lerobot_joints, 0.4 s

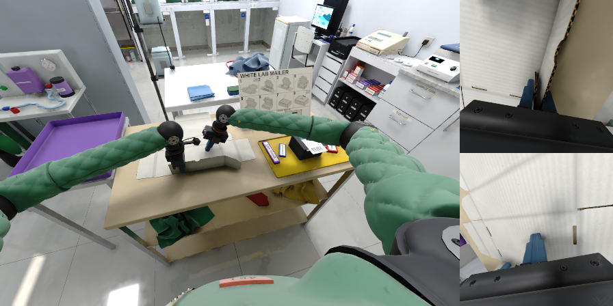R joints 62 41 -77 105 -98 65 -122, 736 -54 835, 1 47 -88, 0 -88 -47, 0. L joints 61 38 -77 118 67 -95 -14, 628 72 846, 1 0 -100, -100 1 -1, 13. Torso joints 685. Base. Head -14 47. Camera 138 -20 1443, 66 -16 -74, -24 -97 0
{"right_j1.pos": 62.1, "right_j2.pos": 41.1, "right_j3.pos": -76.8, "right_j4.pos": 104.6, "right_j5.pos": -98.0, "right_j6.pos": 65.2, "right_j7.pos": -121.6, "right_grip.pos": 0, "left_j1.pos": 61.4, "left_j2.pos": 38.4, "left_j3.pos": -77.4, "left_j4.pos": 118.1, "left_j5.pos": 66.6, "left_j6.pos": -94.6, "left_j7.pos": -14.3, "left_grip.pos": 12, "t1.pos": 685.0, "forward.pos": 0.0, "left.pos": 0.0, "turn_left.pos": 0.0, "pan.pos": -13.9, "tilt.pos": 47.0}

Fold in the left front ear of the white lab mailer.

{"right_j1.pos": 61.5, "right_j2.pos": 40.7, "right_j3.pos": -77.5, "right_j4.pos": 104.0, "right_j5.pos": -98.7, "right_j6.pos": 65.0, "right_j7.pos": -121.5, "right_grip.pos": 0, "left_j1.pos": 61.3, "left_j2.pos": 39.9, "left_j3.pos": -77.2, "left_j4.pos": 118.6, "left_j5.pos": 67.4, "left_j6.pos": -94.7, "left_j7.pos": -15.5, "left_grip.pos": 47, "t1.pos": 683.7, "forward.pos": -0.1, "left.pos": 0.1, "turn_left.pos": 0.0, "pan.pos": -13.9, "tilt.pos": 47.0}
